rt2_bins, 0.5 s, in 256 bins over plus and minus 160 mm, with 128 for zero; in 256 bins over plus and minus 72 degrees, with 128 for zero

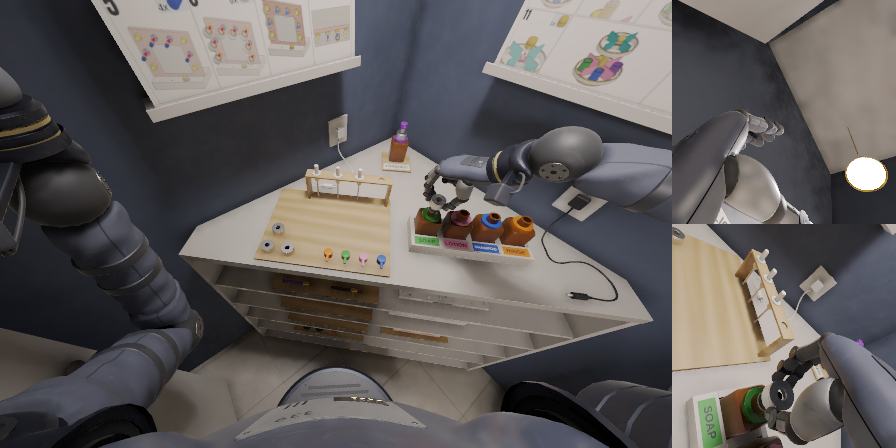R 480 -252 1021, 12 0 -99, 80 60 10, 25, tips 15 26 124, 24 66 126, 7 67 125, -10 42 56, -22 42 51. L 344 219 1435, 32 -63 70, 20 -68 -71, 96, tips 15 12 123, 21 -106 124, 4 -106 125, -13 -107 122, -28 -104 102. Camera 126 -4 1393, 62 -3 -78, -4 -100 0

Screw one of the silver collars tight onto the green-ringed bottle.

0 130 128 122 128 128 128 228 128 128 128 128 128 128 128 128 128 128 128 128 128 128 128 128 128 128 128 128 128 0 128 128 128 128 128 128 128 128 128 128 128 128 128 128 128
